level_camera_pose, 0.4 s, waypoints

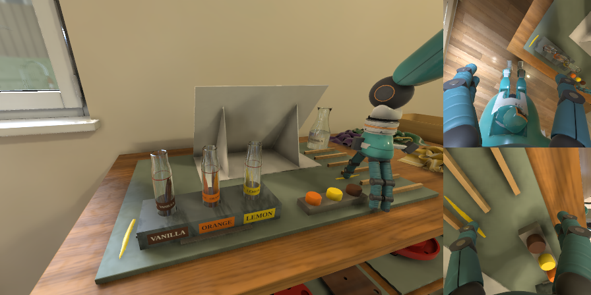R 364 263 394, -2 100 -5, -17 -5 -98, 126, tips 0 -76 145, 12 74 147, -12 74 146. L -222 -135 154, -1 100 0, 70 0 72, 126, tips 0 75 145, 12 -74 147, -12 -74 147. Base. Head -46 21. Camera 293, 0 36 93, 100 0 0
R591566349498600495483495402126t500500500i500500500m500500500 L444466288499600500570500572126t500500500i500500500m500500500 B500500500 E500500

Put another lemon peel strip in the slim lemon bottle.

R583566347498600495483494402126t500502501 E501500
